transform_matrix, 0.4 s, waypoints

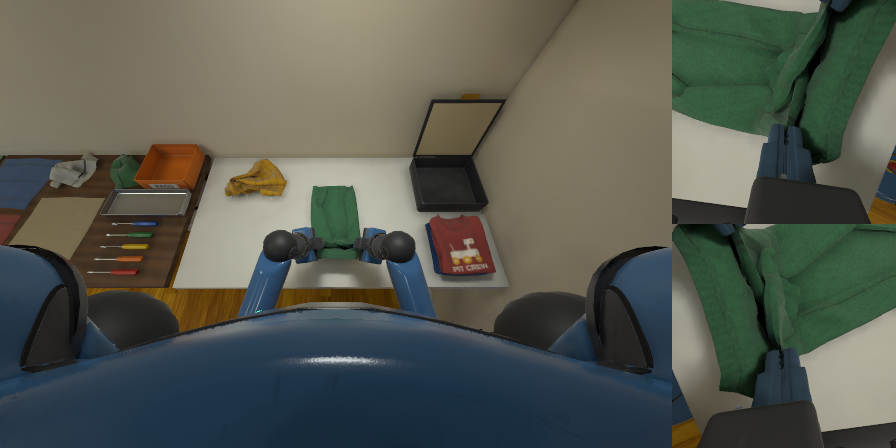R 361 -72 125, 38 30 -88, 93 -16 34, 2. L 361 57 125, 37 -31 -88, -93 -15 -34, 2. Base. Head 0 63. Camera 93 0 796, 46 0 -89, 0 -100 0
right matrix: 0.042 0.926 0.376 0.361 0.939 -0.165 0.302 -0.072 0.341 0.340 -0.876 0.125; gripper: 0.002
left matrix: 0.026 -0.929 0.368 0.361 -0.939 -0.149 -0.309 0.057 0.342 -0.338 -0.877 0.125; gripper: 0.002
base: 0.000 0.000 0.000
head: 0.003 1.098

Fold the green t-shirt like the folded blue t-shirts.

right matrix: -0.004 0.907 0.422 0.401 0.939 -0.141 0.312 -0.070 0.343 0.397 -0.851 0.144; gripper: 0.001
left matrix: 0.028 -0.903 0.429 0.399 -0.938 -0.172 -0.300 0.061 0.344 -0.394 -0.852 0.144; gripper: 0.001
